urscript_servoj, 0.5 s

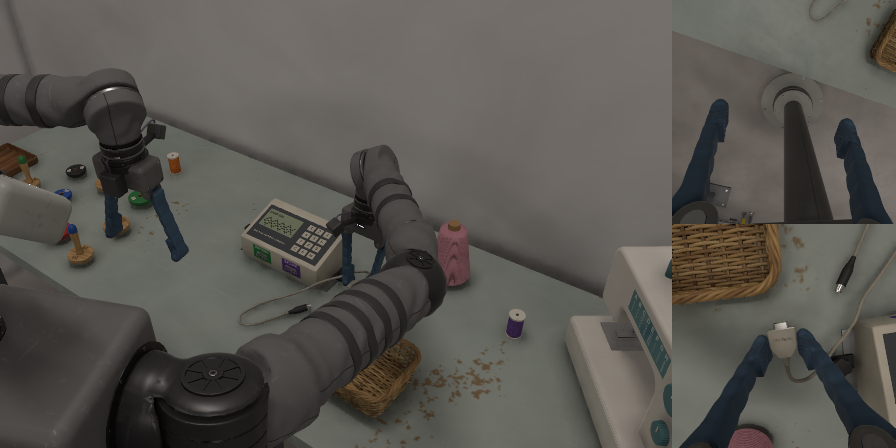R joints 76 31 -77 57 -134 118 8, 631 -269 83, -18 9 -98, 39 92 1, 30. L joints 111 26 -90 112 -105 112 -144, 413 46 311, 0 0 -100, -23 -97 0, 124. Camera -326 -466 975, 77 20 -61, 23 -97 -2
servoj([1.3297, 0.5364, -1.3425, 0.9905, -2.3381, 2.0600, 0.1421]) # right
rq_move(193) # right
servoj([1.9381, 0.4580, -1.5700, 1.9477, -1.8399, 1.9522, -2.5190]) # left
rq_move(0) # left

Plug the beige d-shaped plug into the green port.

servoj([1.4197, 0.4512, -1.5138, 1.0819, -2.3082, 2.0748, -0.3162]) # right
rq_move(254) # right
